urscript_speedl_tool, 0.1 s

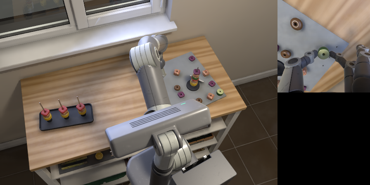R 87 1357 1008, -4 100 3, -81 -6 58, 34, tips 0 -31 175, 30 108 170, 0 27 178, -30 108 169. Base. Camera 2266, 0 84 54, 100 0 0

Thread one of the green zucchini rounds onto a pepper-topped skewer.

speedl(in_tool([0.237, 0.111, -0.122, 0.00, 0.00, 0.00]), a=5)
rq_move(222)
set_thumb([0.000, 0.000, 0.000])
set_index([0.000, -0.013, 0.015])
set_middle([0.000, 0.000, 0.000])
set_ring([0.000, -0.027, 0.014])
set_base([0.000, 0.000, 0.00])
